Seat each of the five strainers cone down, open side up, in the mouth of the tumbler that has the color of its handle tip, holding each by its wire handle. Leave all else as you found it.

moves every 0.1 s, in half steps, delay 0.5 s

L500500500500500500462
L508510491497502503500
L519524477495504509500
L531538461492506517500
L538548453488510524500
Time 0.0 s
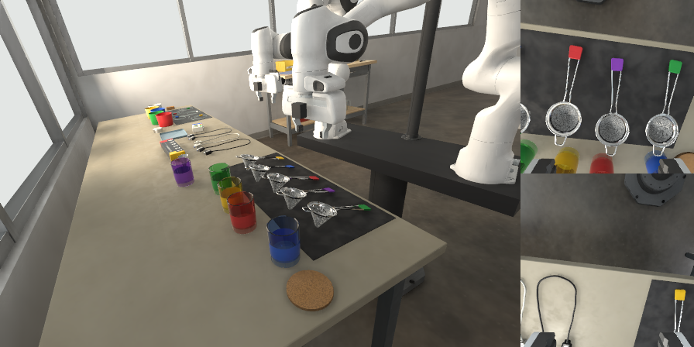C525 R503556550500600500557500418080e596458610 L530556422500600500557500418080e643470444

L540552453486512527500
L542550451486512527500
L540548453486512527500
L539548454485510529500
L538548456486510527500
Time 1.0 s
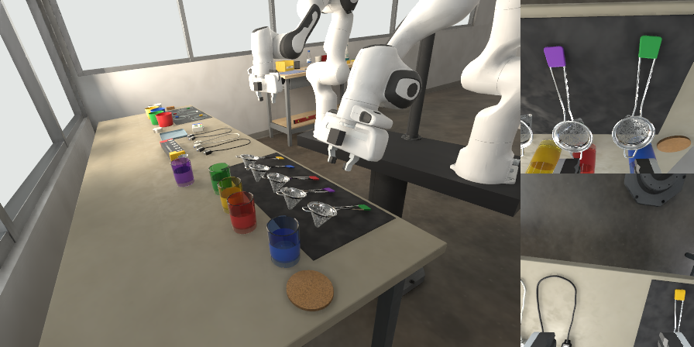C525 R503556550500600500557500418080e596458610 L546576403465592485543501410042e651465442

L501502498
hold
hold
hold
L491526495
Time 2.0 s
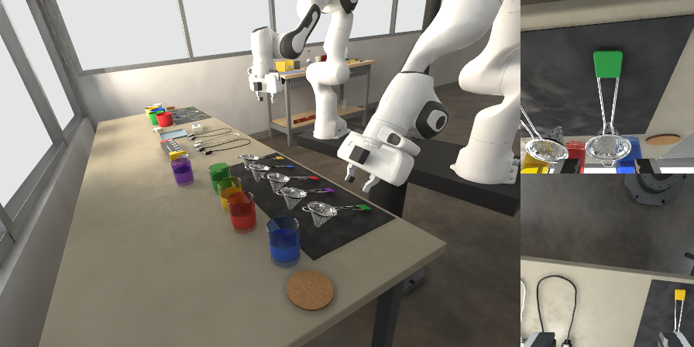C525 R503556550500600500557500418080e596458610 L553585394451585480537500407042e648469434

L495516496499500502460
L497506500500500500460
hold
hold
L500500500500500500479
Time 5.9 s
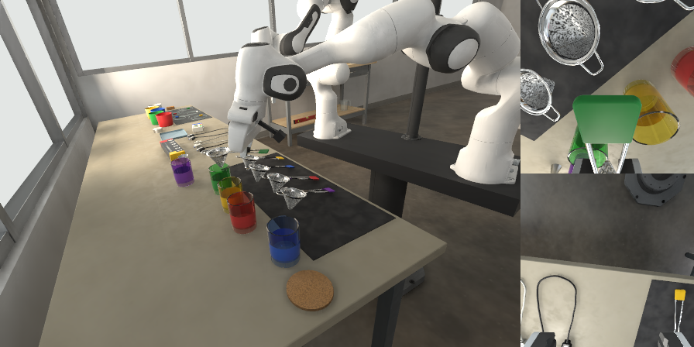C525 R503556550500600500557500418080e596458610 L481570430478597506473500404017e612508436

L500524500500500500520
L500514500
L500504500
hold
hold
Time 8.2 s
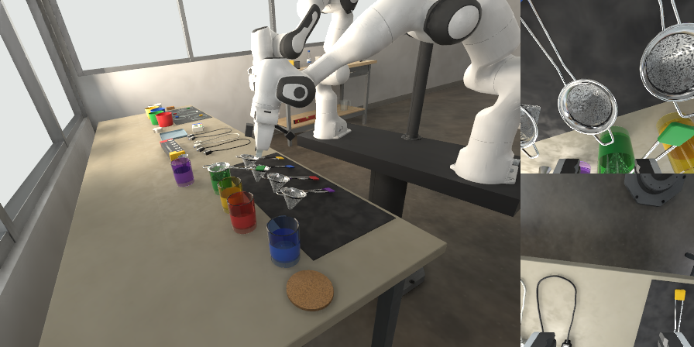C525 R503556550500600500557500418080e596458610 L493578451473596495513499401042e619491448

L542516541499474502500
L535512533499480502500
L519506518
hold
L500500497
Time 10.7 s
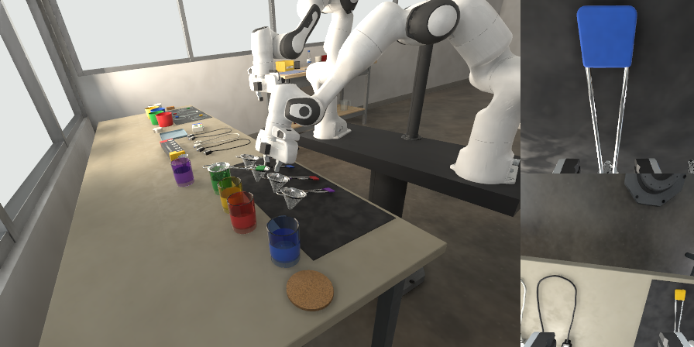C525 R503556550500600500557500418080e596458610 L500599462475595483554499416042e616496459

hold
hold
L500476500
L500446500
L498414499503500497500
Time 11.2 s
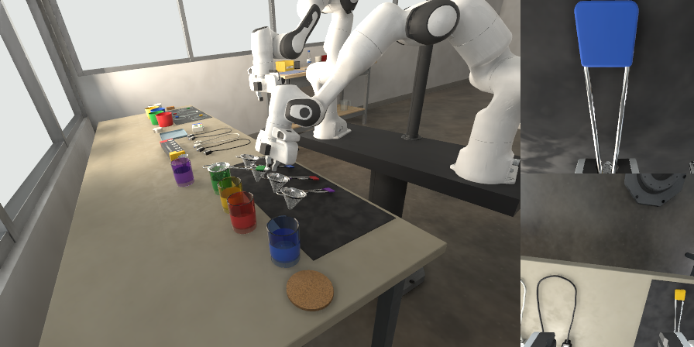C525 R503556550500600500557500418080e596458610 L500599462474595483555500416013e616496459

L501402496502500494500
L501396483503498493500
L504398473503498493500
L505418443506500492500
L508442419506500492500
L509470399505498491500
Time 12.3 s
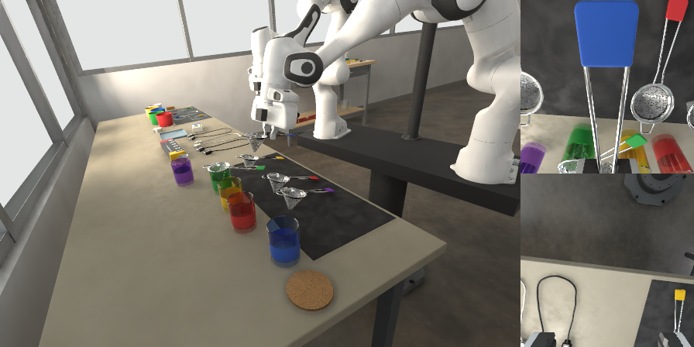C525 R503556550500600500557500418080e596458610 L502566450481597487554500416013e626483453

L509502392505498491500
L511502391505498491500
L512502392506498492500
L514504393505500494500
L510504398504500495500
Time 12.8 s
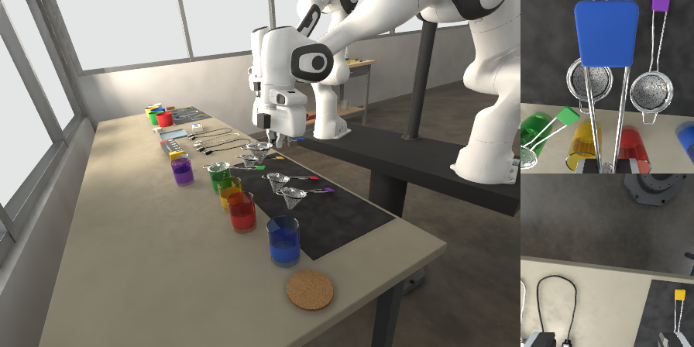C525 R503556550500600500557500418080e596458610 L505563421489599493555500416013e626484442

L508504407502498494500
L507502424501498496500
L507502444501500498500
L503500471
hold
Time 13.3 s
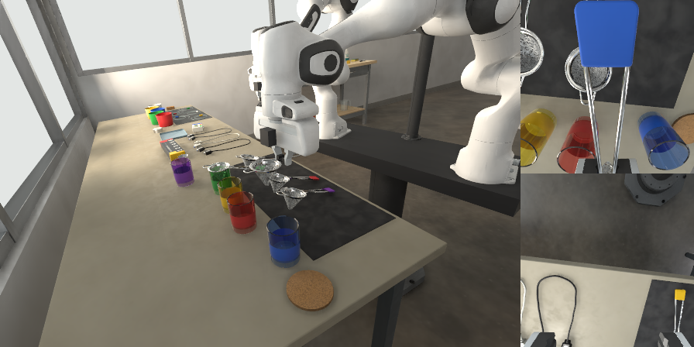C525 R503556550500600500557500418080e596458610 L508564391497600498555500417013e622493431

L499500502498500499500
hold
hold
L513498480
L526500462502500501500
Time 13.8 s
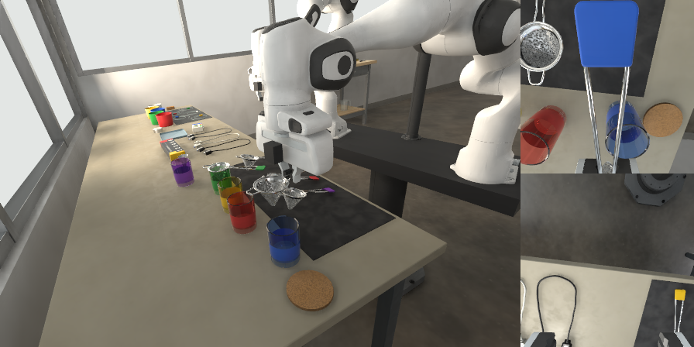C525 R503556550500600500557500418080e596458610 L510564373500600500556500417013e620502423

L526530462
R500500500 L514562483503500500500
L503574500
L501562498
L501548498
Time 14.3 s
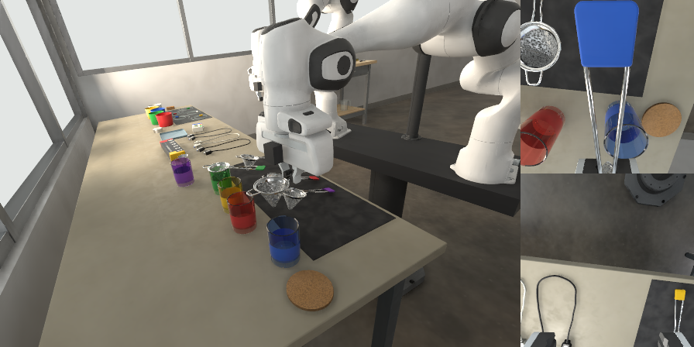C525 R503556550500600500557500418080e596458610 L511564372501600499555499417013e620502423

L500540500
L500532500
L499522502499502502529
L499508502
L500504500500500500500
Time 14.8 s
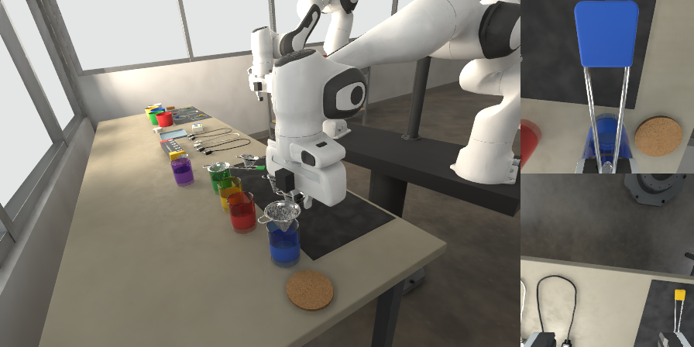C525 R503556550500600500557500418080e596458610 L515579367501600501555501417013e620505420

hold
hold
hold
hold
hold
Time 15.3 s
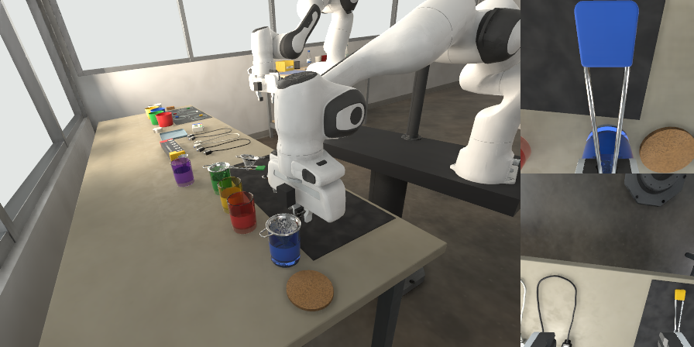C525 R503556550500600500557500418080e596458610 L515585367500600501555501416014e619506419

L500474503
L501450508
L503440531499502504500
L509458559497504507500
L513482582494504511500
L515502594493504512500
L518516596493506512500
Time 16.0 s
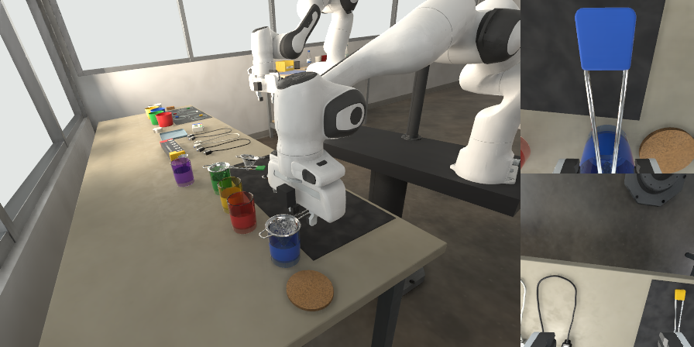C525 R503556550500600500557500418080e596458610 L515582367500600501555501416042e620504420

L516514595492506514500
L515512597492506517500
L514514598492508517500
L516514595490508515500
L515514597490506515500
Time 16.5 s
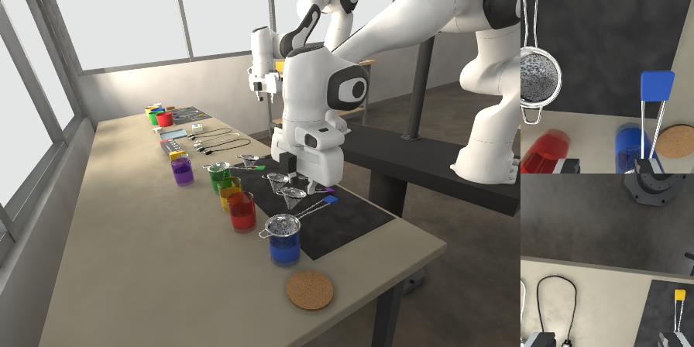C525 R503556550500600500557500418080e596458610 L518576387491600496552501415042e629485430

L516514598492506514500
L516516595492506514500
L514514588493506512500
L513512582495506509500
L509508566497504507500
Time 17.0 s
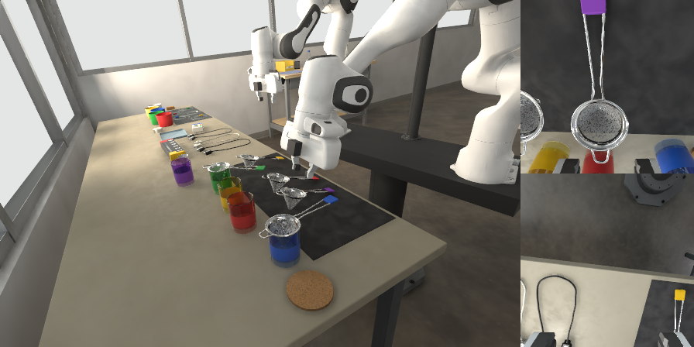C525 R503556550500600500557500418080e596458610 L521579410477597490547501412042e634477439

L507508549499502504500
L504506527499502502500
hold
hold
hold
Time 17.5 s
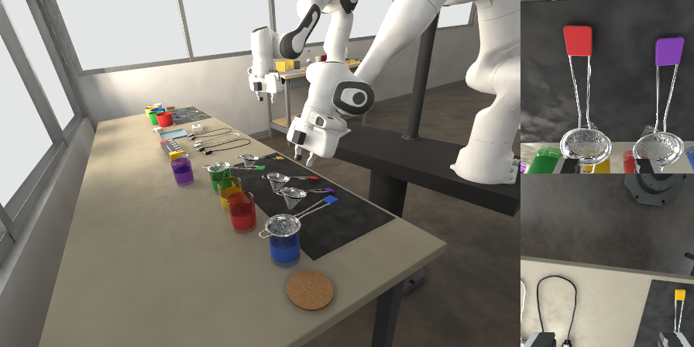C525 R503556550500600500557500418080e596458610 L525583435465592484542500409042e637473450

hold
hold
L485524493
L473550486
L471566485
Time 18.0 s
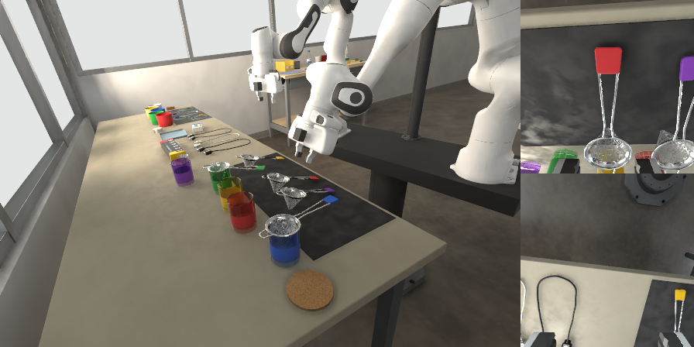C525 R503556550500600500557500418080e596458610 L526584442463591483541500409042e637473454

L476560488
L482548493
L488534493500500500460
L493516497500500500460
L498508499500500500460
L500502500499500502464
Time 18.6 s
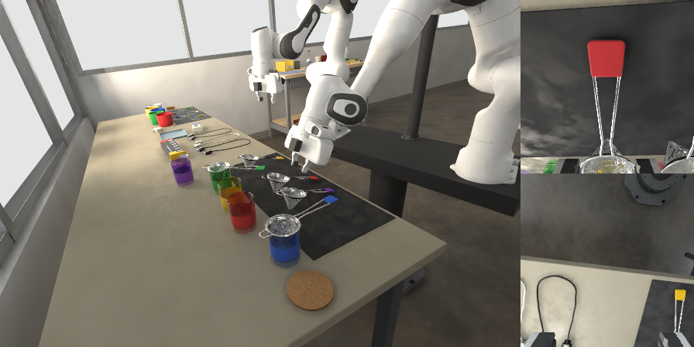C525 R503556550500600500557500418080e596458610 L522592440463592484541500409042e630479453

L500500500
hold
hold
hold
hold
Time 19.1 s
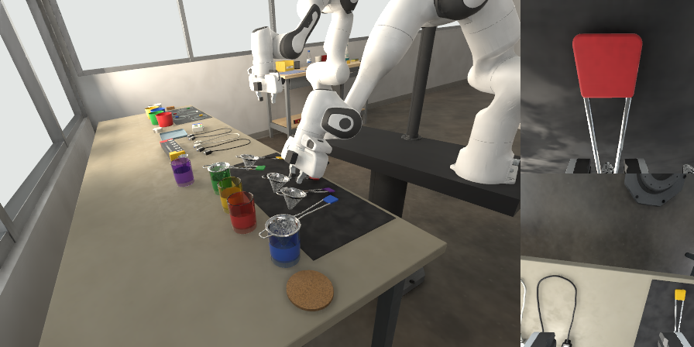C525 R503556550500600500557500418080e596458610 L519600439463592484541500409014e624485452

L524496512
L547488522
L552464524501500498500
L544440512501502496500
L515422484503506493500
L487416459504510488500
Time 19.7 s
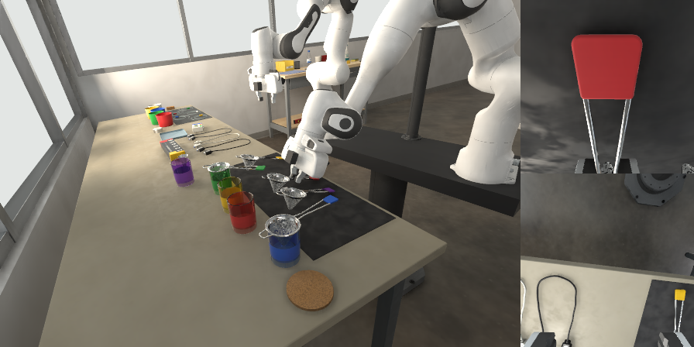C525 R503556550500600500557500418080e596458610 L519600439463591483541500409013e624485453

L468416438504510485500
L464418436505512484500
L457430429505514484500
L449446423505514484500
L443460421504514485500
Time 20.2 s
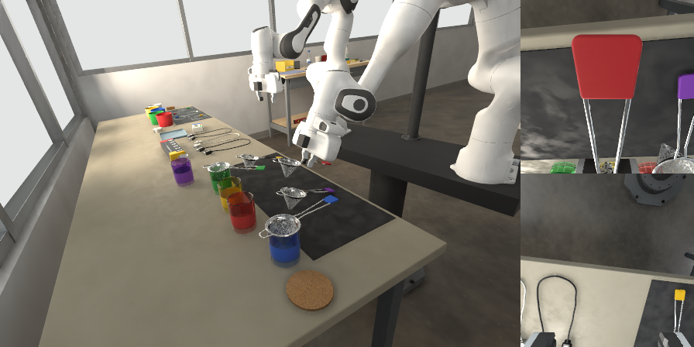C525 R503556550500600500557500418080e596458610 L529587440465593485538500407013e635474453

L437470422504512485500
L438482424504510488500
L441490430503510490500
L450494444502508494500
L461496459500504497500
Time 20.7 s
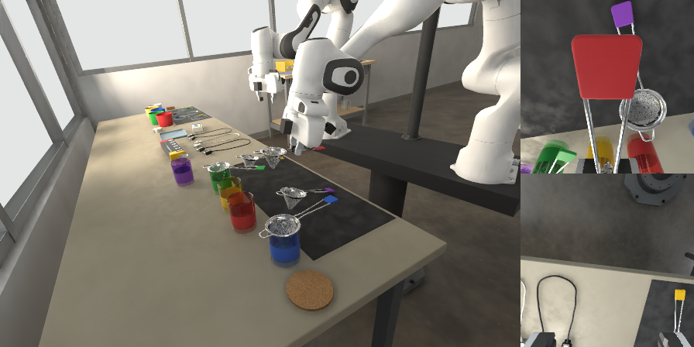C525 R503556550500600500557500418080e596458610 L517569421479598494525499403013e637474442

L479498478
L492498494500500500500
L499500502500500500500
L500500500
L498498496
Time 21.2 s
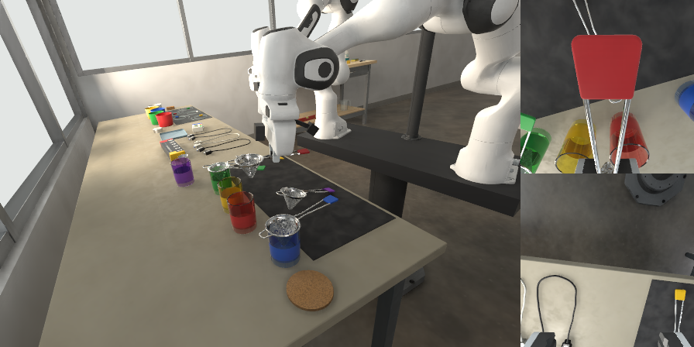C525 R503556550500600500557500418080e596458610 L502565403489599499515501401013e623490433

L486494476
L474498459
L476528460500500497500
L483560473498502499500
L490574490
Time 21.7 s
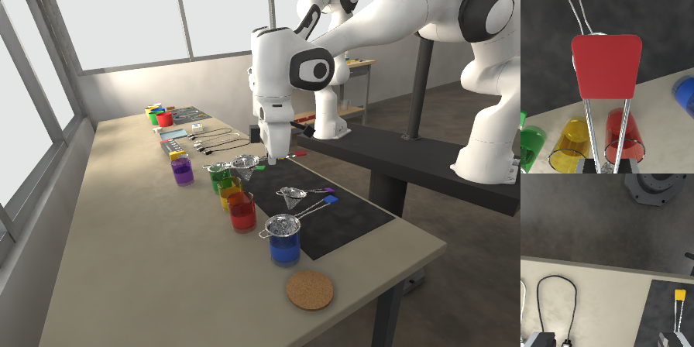C525 R503556550500600500557500418080e596458610 L500565401489599499515501401013e621495432

L497566497
L500552500
L500544500
L500534500
L500522500500500500529
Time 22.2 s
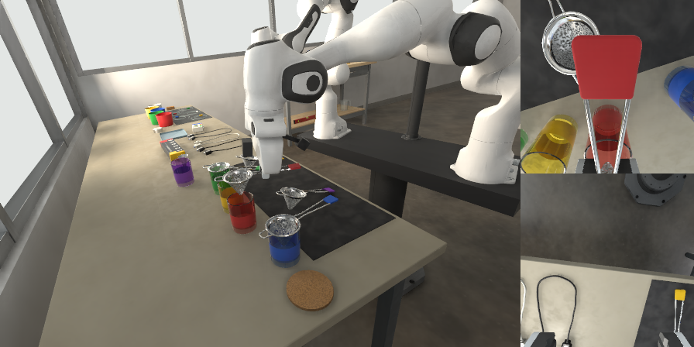C525 R503556550500600500557500418080e596458610 L495574393490600499514500401013e615508428

L500510500
hold
L500502500
hold
hold
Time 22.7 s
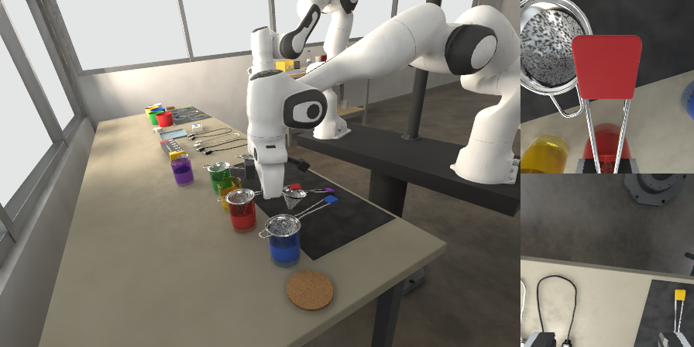C525 R503556550500600500557500418080e596458610 L495585393490599498514500401013e614511428

hold
hold
hold
R499512479497500503462 L503474500
R499524453495502509500 L511446496
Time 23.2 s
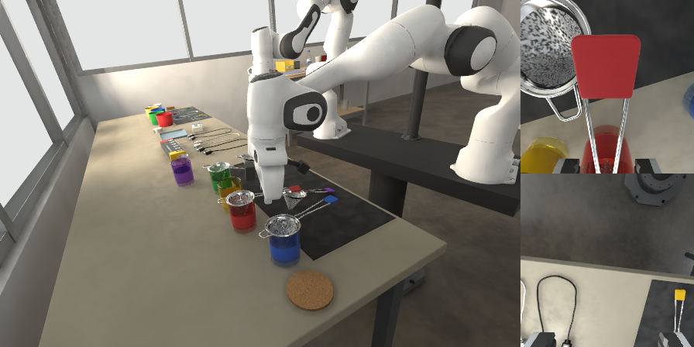C525 R503556550500600500557500418080e596458610 L495586393490599498514500401042e613512428

R498534432492502514500 L529430480
R498538419488502518500 L553438463
R497544411484504523500 L568456444
R496546409484504526500 L577472436
R494544411483504527500 L581482434
R495542414482504526500 L577482436
R498534429484502520500 L563484450
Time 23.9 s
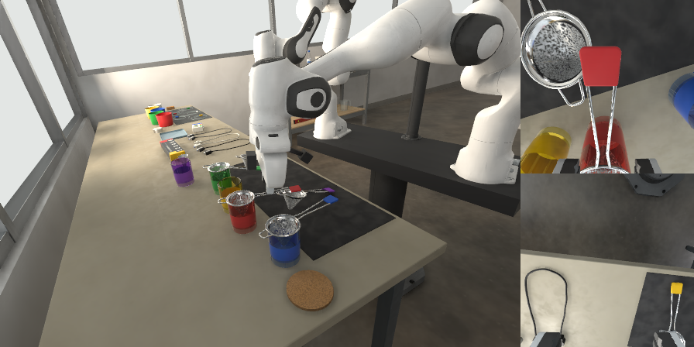C525 R503560541494600497556500417061e592457606 L498576392490599498514500401042e617504428

R499528443487500516500 L547488461
R500524452489500514500 L540492466
R500524452490500512500 L542488464
R500528446490500512500 L551486456
R498530439490500512500 L563484448
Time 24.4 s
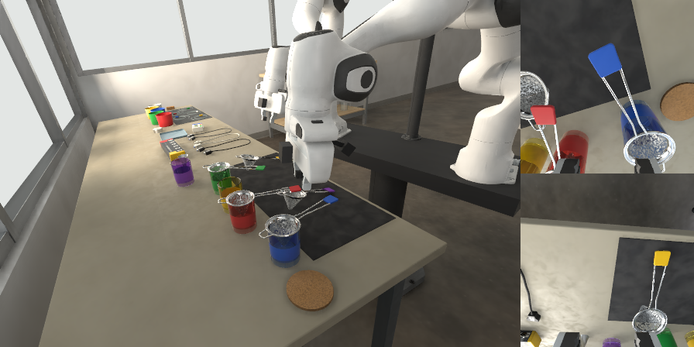C525 R501572518472595485552501414042e578457593 L519568375490599498514500401042e630487423

R497530443491502511500 L573484438
R498524452492500509500 L578482434
R498516468495500506500 L581480434
L582480433
L577482436
